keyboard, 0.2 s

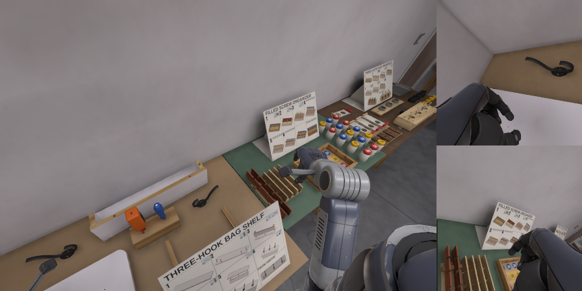R 258 487 373, 4 96 26, 14 -27 95, 42, tips 15 8 125, 15 86 126, 6 44 74, -10 40 66, -21 39 59. L -511 690 42, 0 100 0, 98 0 -21, 7, tips 15 -31 125, 16 -63 125, 6 -43 74, -10 -41 66, -21 -39 59. Base. Camera 1706, 0 71 70, 100 0 0

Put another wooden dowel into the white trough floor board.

R> x1 L> d1 f7 s47 q2
